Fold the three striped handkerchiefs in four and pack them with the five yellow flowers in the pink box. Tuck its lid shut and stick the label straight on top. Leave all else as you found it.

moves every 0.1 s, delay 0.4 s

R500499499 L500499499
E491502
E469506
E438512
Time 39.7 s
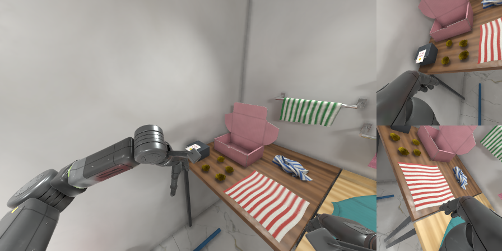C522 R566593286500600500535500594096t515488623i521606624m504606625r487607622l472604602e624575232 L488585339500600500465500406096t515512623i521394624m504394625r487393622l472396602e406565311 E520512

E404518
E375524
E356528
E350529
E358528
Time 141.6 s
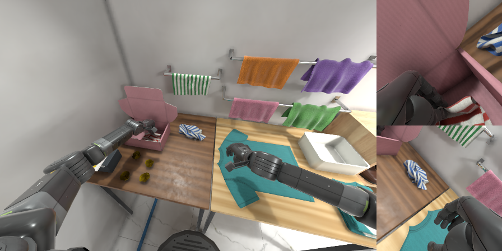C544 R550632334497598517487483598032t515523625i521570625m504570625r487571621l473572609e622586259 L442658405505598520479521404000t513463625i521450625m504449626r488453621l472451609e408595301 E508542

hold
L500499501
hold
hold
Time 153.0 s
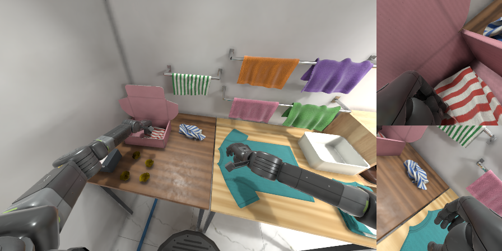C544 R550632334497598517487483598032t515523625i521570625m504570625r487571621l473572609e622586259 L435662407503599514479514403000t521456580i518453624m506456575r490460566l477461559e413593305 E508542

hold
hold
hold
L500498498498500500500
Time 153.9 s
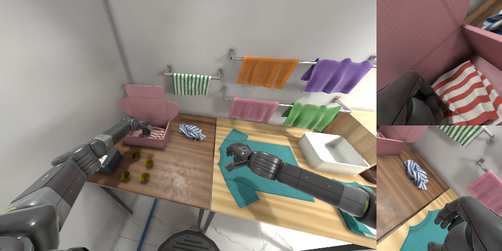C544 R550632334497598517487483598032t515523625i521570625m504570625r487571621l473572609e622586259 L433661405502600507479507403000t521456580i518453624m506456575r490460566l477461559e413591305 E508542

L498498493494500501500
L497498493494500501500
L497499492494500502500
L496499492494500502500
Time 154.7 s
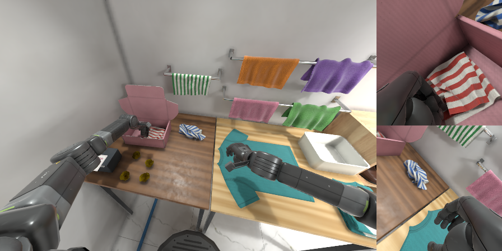C544 R550632334497598517487483598032t515523625i521570625m504570625r487571621l473572609e622586258 L431662400498600492479492403000t521456580i518453624m506456575r490460566l477461559e412589307 E508542

L496498496497500501500
L497499497498500500500
hold
L499499498499500500500
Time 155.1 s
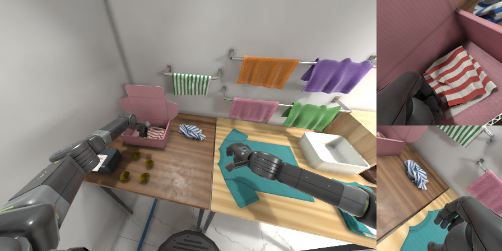C544 R550632334497598517487483598032t515523625i521570625m504570625r487571621l473572609e622586259 L429662397497599486479485403000t521456580i518453624m506456575r490460566l477461559e412588307 E508542

hold
hold
hold
L501495500501500500500
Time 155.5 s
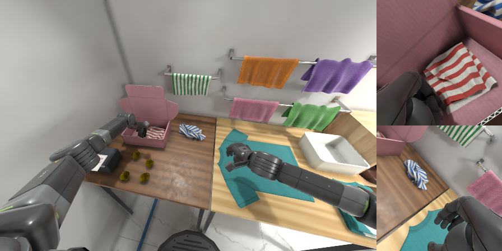C544 R550632334497598517487483598032t515523625i521570625m504570625r487571621l473572609e622586258 L427662396497599483479483404000t521456580i518453624m506456575r490460566l477461559e412588307 E508542

L502491501503500500500
L504488503504500500500
L506489504505500499500
L509492505506500499500
L512496506508500498500
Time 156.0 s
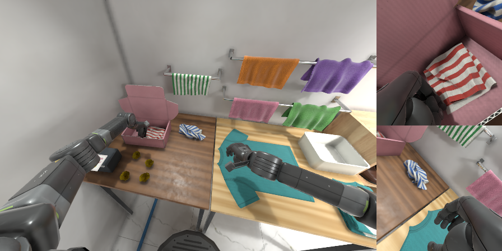C544 R550632334497598517487483598032t515523625i521570625m504570625r487571621l473572609e622586258 L428661396497599483479483404000t521456580i518453624m506456575r490460566l477461559e412588307 E508542

L516498507508500498500
L517498508508500498500
L519499507508500498500
L517500506508500498500
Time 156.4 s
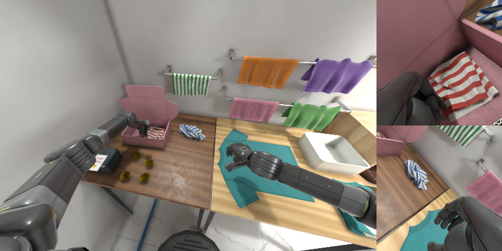C544 R550632334497598517487483598032t515523625i521570625m504570625r487571621l473572609e622586259 L430658399497600491479490403000t521456580i518453624m506456575r490460566l477461559e410587306 E508542

L514501505508500499500
L511503505507500499500
L508506503505500499500
L505507502
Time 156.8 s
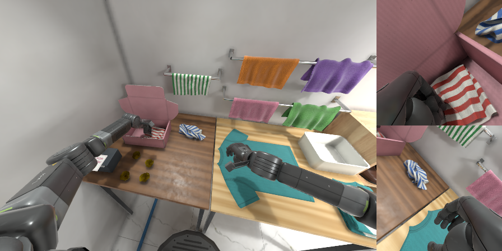C544 R550632334497598517487483598032t515523625i521570625m504570625r487571621l473572609e622586258 L437658402500600501479501402000t521456580i518453624m506456575r490460566l477461559e410589305 E508542

hold
L500501499501500500500
hold
hold
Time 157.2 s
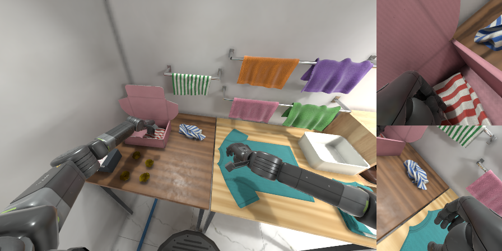C544 R550632334497598517487483598032t515523625i521570625m504570625r487571621l473572609e622586259 L441659405502600510479510403000t521456580i518453624m506456575r490460566l477461559e412592305 E508542

hold
L500500500
L500502500
L500504499
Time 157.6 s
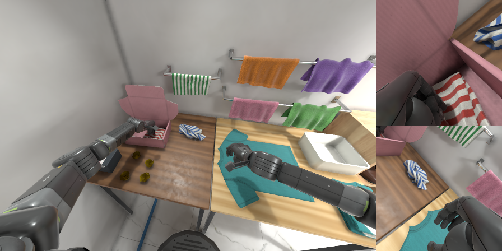C544 R550632334497598517487483598032t515523625i521570625m504570625r487571621l473572609e622586259 L442660405502599510479511403000t521456580i518453624m506456575r490460566l477461559e413593305 E508542

L499504499
L498503499499500500500
L497500499498500500500
L494499498497500501500
L492499497497500501500
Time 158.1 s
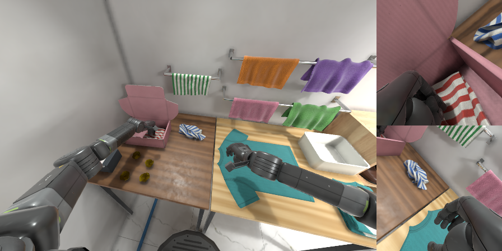C544 R550632334497598517487483598032t515523625i521570625m504570625r487571621l473572609e622586259 L441661405502599510479511403000t521456580i518453624m506456575r490460566l477461559e413593305 E508542

L492498496497500501500
L493498496496500500500
L494498495496500501500
L495499495496500501500
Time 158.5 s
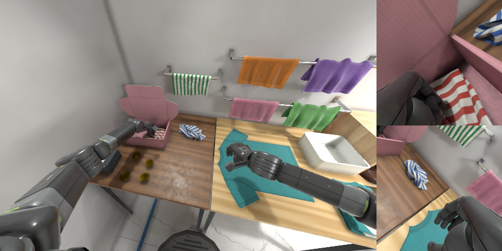C544 R550632334497598517487483598032t515523625i521570625m504570625r487571621l473572609e622586259 L440663405502600508479508403000t521456580i518453624m506456575r490460566l477461559e414593305 E508542

L495499494496500501500
L495499494495500501500
L495499493495500501500
L496498493495500501500
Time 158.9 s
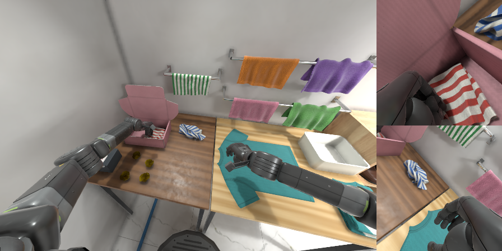C544 R550632334497598517487483598032t515523625i521570625m504570625r487571621l473572609e622586259 L437663403501600503479503402000t521456580i518453624m506456575r490460566l477461559e414592306 E508542

L497498494496500501500
L497498494496500501500
L497499495496500501500
L498499496
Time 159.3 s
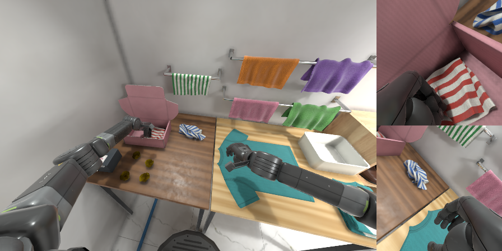C544 R550632334497598517487483598032t515523625i521570625m504570625r487571621l473572609e622586259 L435663401499600497479497402000t521456580i518453624m506456575r490460566l477461559e413591306 E508542

hold
hold
hold
L499499498499500500500
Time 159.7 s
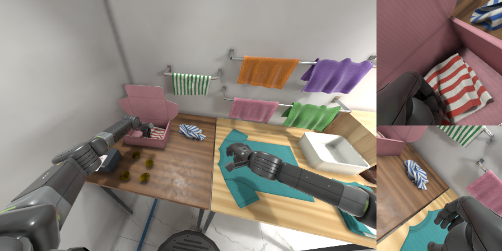C544 R550632334497598517487483598032t515523625i521570625m504570625r487571621l473572609e622586259 L434663399498600491479491403000t521456580i518453624m506456575r490460566l477461559e413590306 E508542

L498498497498500500500
L497498496498500501500
L496498495497500501500
L495499495497500501500
L494499495497500500500
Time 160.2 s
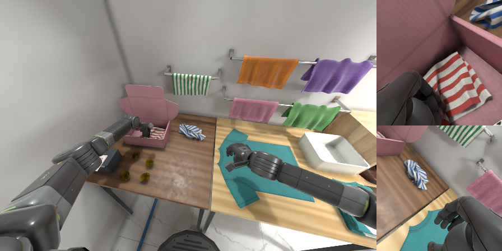C544 R550632334497598517487483598032t515523625i521570625m504570625r487571621l473572609e622586259 L433663398498599489479489403000t521456580i518453624m506456575r490460566l477461559e413590307 E508542

L494499496497500500500
L493499496
L494498497498500501500
L492499498498500501500
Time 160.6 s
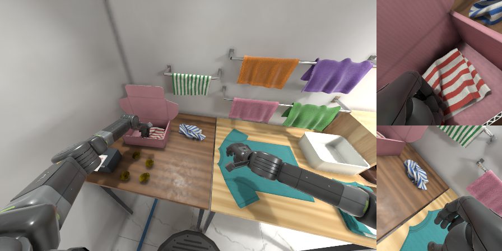C544 R550632334497598517487483598032t515523625i521570625m504570625r487571621l473572609e622586259 L432663396497599485479485403000t521456580i518453624m506456575r490460566l477461559e413589307 E508542

L493498500
L493499500499500500500
L494498501
L493498501
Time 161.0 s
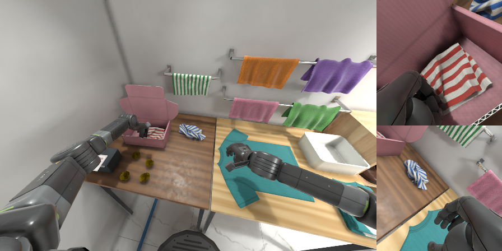C544 R550632334497598517487483598032t515523625i521570625m504570625r487571621l473572609e622586259 L429663395496598482479482404000t521456580i518453624m506456575r490460566l477461559e413589307 E508542

L493498500
L494498500
L495498500
L496498500
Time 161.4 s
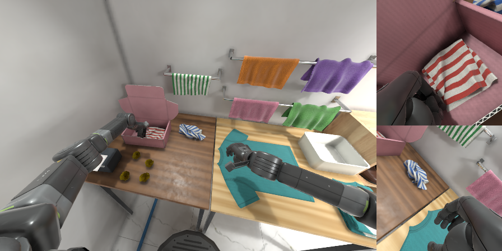C544 R550632334497598517487483598032t515523625i521570625m504570625r487571621l473572609e622586258 L426663396496598481479480404000t521456580i518453624m506456575r490460566l477461559e414588308 E508542

hold
hold
hold
L500493500501500500500
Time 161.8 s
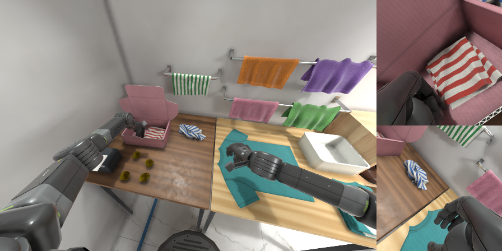C544 R550632334497598517487483598032t515523625i521570625m504570625r487571621l473572609e622586259 L424662396496598481479480404000t521456580i518453624m506456575r490460566l477461559e414588308 E508542

L501487501503500500500e488495497
L501480501505500499500
L501475501506500499500
L501471500507500498500
L502470499507500498500
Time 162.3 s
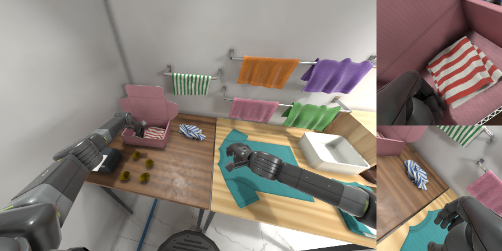C544 R550632334497598517487483598032t515523625i521570625m504570625r487571621l473572609e622586258 L423662396496598481479481404000t521456580i518453624m506456575r490460566l477461559e414587308 E508542

L504470497507500498500
L507470495507500499500
L509472492507500499500
L511472491507500498500
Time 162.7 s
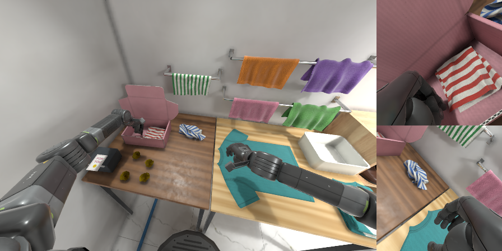C544 R550632334497598517487483598032t515523625i521570625m504570625r487571621l473572609e622586258 L424653398497599489479488403000t521456580i518453624m506456575r490460566l477461559e405585305 E508542

L513474489506500498500
L515475488506500498500e485492490
L513481489505500499500
L510485492504500499500
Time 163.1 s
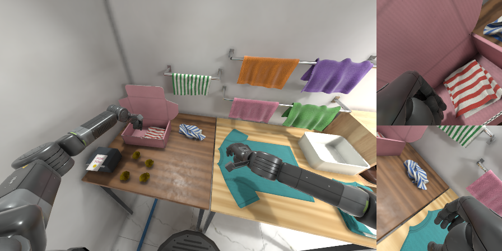C544 R550632334497598517487483598032t515523625i521570625m504570625r487571621l473572609e622586259 L426642397499600499479498402000t521456580i518453624m506456575r490460566l477461559e397583300 E508542

L506492495
hold
hold
L500499499
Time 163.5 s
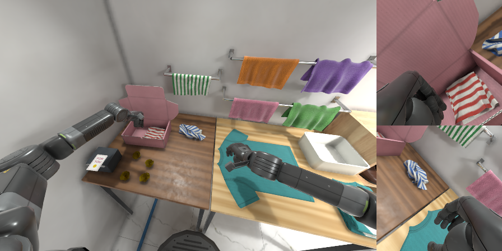C543 R550632334497598517487483598032t515523625i521570625m504570625r487571621l473572609e622586259 L431633393501600507479507402000t521456580i518453624m506456575r490460566l477461559e390580296 E508542

hold
R499495501501500500500t500495500i500505500m500505500r500505500l500505500 L500495498501501500500
R498488504503500500500t500494500i500506500m500506500r500506500l500506500 L501489496502501500500
R495478509505501501500 L502481494505501499500
R492468514508502501500 L505473492507501498500
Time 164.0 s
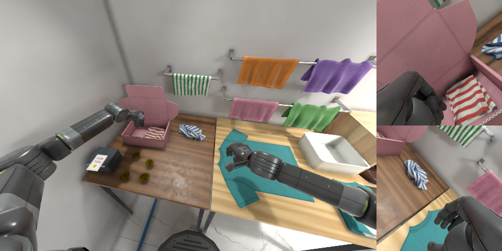C543 R550633334498598517487483598032t515523625i521570625m504570625r487571621l473572609e622586259 L433631392502600509479509403000t521456580i518453624m506456575r490460566l477461559e390580295 E508542

R490462518509502501500 L507468492508502498500
R490459520511502501500 L508464492508503498500
R490459522511502501500e492493518 L509463493509503498500
R489459522511502501500 L511462493509502497500
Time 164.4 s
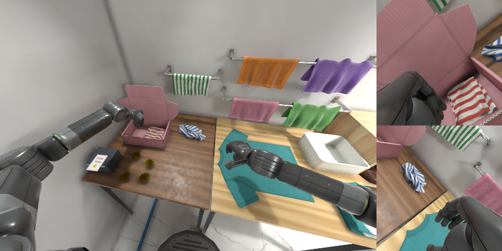C544 R549628336497598521487479597042t515518625i521575625m504576625r487576621l473578609e621585260 L433628391502599512478512403000t521456580i518453624m506456575r490460566l477461559e388579293 E508542

R489459523511502501500 L513462494509502497500
R489460523511502501500 L513461495509502498500
R489460525511502501500 L513461495509503498500
R489461525511502501500 L514461496510503497500
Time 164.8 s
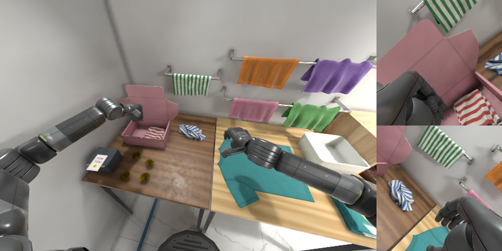C543 R545613345497594534490466594043t515517625i521576625m504576625r487577621l473578609e618584266 L436615389506597523476523406000t521456580i518453624m506456575r490460566l477461559e383576290 E508542

R488462525512502501500e484492520 L516462498510503496500e498493500
R488462526512502501500 L518460501511503496500
R488463527512502500500 L520461505511503497500
R489463528511502500500 L523461508511503496500
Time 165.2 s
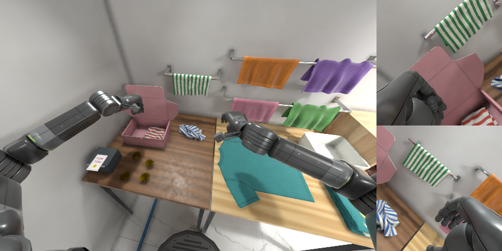C543 R541597355497588547493453588043t515517625i521576625m504576625r487577621l473578609e613582274 L441599388510593534474536410000t521456580i518453624m506456575r490460566l477461559e381573288 E508542

R489464528511502500500 L525460512511503496500
R489464530512502501500e480490519 L526459514511503496500
R488465530512502501500 L528460516511503497500
R489468529511502501500 L528462517510503497500
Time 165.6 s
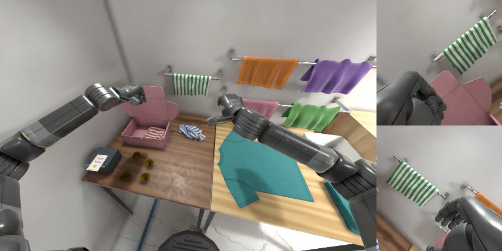C543 R536582367498580560496440580043t515517625i521576625m504576625r487577621l473578609e607579282 L448585389516587547473550418000t521456580i518453624m506456575r490460566l477461559e382572289 E508542

R490471525509502501500 L525466515509502497500
R493478519508501500500 L520473512508502497500
R496485511 L513482507e510497509
R499493504503500500500 Le504497504
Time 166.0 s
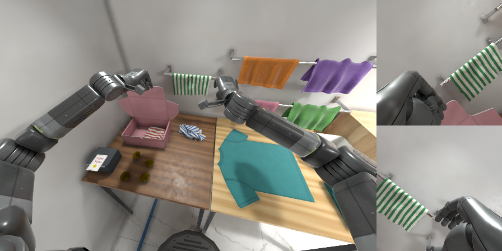C544 R531568379499570571498429570043t515517625i521576625m504576625r487577621l473578609e599575290 L458569395522578558472562427000t521456580i518453624m506456575r490460566l477461559e388572296 E508542

L503496499501500500500
hold
hold
hold
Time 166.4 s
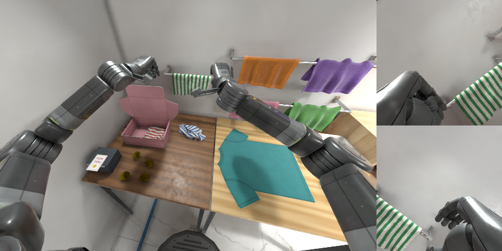C544 R528559388500563578499422563043t515517625i521576625m504576625r487577621l473578609e592573294 L466558400527571565473570434000t521456580i518453624m506456575r490460566l477461559e394572302 E508542

hold
R502499499
R503499498
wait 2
R501499499
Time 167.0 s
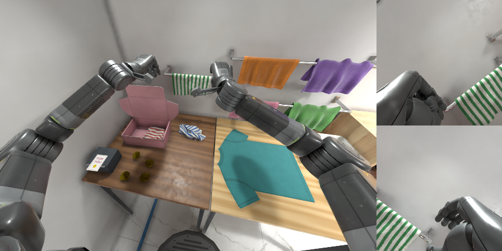C544 R528559389500562579500421562043t515517625i521576625m504576625r487577621l473578609e592573294 L466558401527571565473570434000t521456580i518453624m506456575r490460566l477461559e395571302 E508542

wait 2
Lt500500507i499491503m500500504r500500501
Lt499507527i498476505m499499520r500502513l501502506
Lt496530541i501454502m498478541r498489539l501500526
Lt495553534i502456499m498445544r497453553l497475546
Lt496547516i502465496m499447528r497436539l493445539
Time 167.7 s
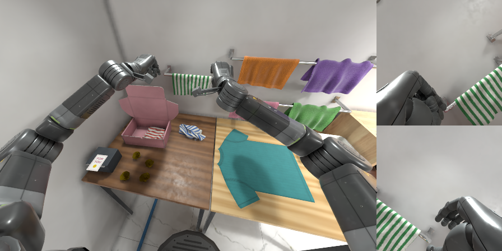C544 R528559389500562579500421562043t515517625i521576625m504576625r487577621l473578609e592573294 L466558401527571565473570434000t521456580i518453624m506456575r490460566l477461559e395571302 E508542

Lt498528501i504480496m500462509r500452515l492440516
L502498498t499510498m500483500r501475500l498463498
Lt500504499m500492499r500489498l501484495
hold
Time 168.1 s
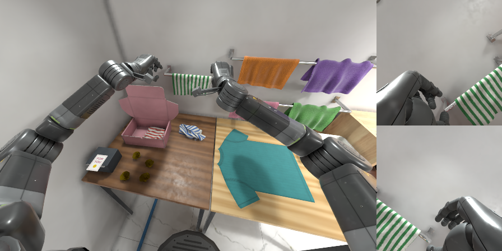C544 R528559389500562579500421562043t515517625i521576625m504576625r487577621l473578609e592573294 L466558401527571565473570434043t517483623i518414629m504435617r488448607l478460589e395571302 E508542

Li500499500l501495498
Lr500499500l500497498
Re500499502 Le500501501
R501498498e500501503 L501498498e500503502
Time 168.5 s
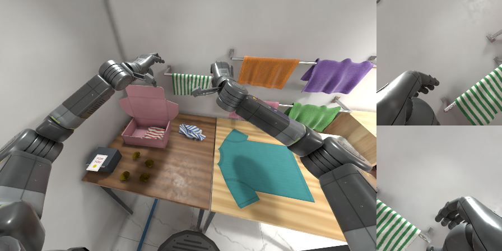C544 R528559389500562579500421562043t515517625i521576625m504576625r487577621l473578609e592573294 L467557400527571565473570434096t515511623i521395624m504395626r488396622l471401605e395571302 E508542

Re499504504 Le500505503
Re499505504 Le501506504
Re499506505 L501497499e501508505
R501497499e499507506 L501497499e502509506
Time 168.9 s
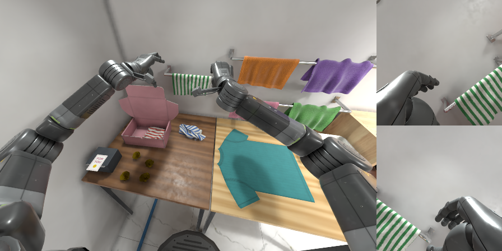C544 R528558389500562579500421562043t515517625i521576625m504576625r487577621l473578609e592573294 L467557400527571565473571435096t515512623i521395625m504394625r487393621l473399604e395571303 E508542

Re498509507 Ll499496498e502511507
Re498509508 Le502511507
Re498510508 Le502512508
Re498510508 L501497498e502512508
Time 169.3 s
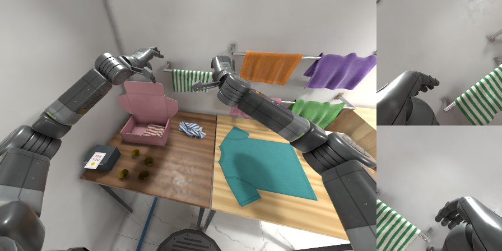C544 R528553387500562579500421562043t515517625i521576625m504576625r487577621l473578609e592570294 L466552399527571565473570434096t515512623i521395625m504394625r487393621l473399604e395568303 E508542

R501498498e498510508 Le503513508
Re498510508 Le503512508
Re498509508 Le503512508
Re498509509 Le503512508
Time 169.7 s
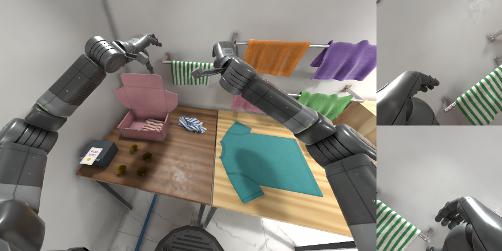C545 R528544385500562579500421562043t515517625i521576625m504576625r487577621l473578609e592565294 L466543397527571565473570434096t515512623i521395625m504394625r487393621l472396602e395564303 E508542

Re498510509 Le503512509
Re497511510 Le503513510
Re497511510 Le504513511
Re497511511 L501499499e504514511
